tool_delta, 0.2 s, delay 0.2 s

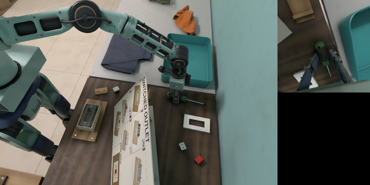R 188 773 496, 14 99 3, 29 -7 95, 46. Base. Camera 1601, -1 83 55, 100 1 0

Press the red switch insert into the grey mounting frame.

R495501459500500498500 B500500500
